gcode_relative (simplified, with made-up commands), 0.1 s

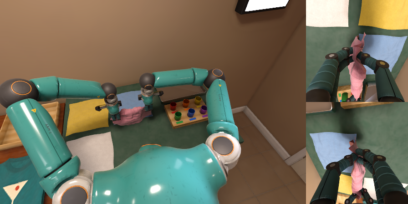R 454 -63 988, 19 0 -98, -98 -3 -19, 0, tips 0 -7 146, 12 4 148, -12 5 147. L 454 112 970, 17 1 -99, 99 0 17, 0, tips 0 6 144, 12 -7 146, -12 -7 145. Base. Camera -111 45 1685, 64 -16 -75, -26 -97 -1

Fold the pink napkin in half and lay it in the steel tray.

T1 G91 G1 X-5.8 Y-0.6 Z-2.1 A0.0 B0.0 C0.0 S0.2
T2 G91 G1 X-5.4 Y0.4 Z-1.9 A-0.2 B0.1 C0.2 S0.0
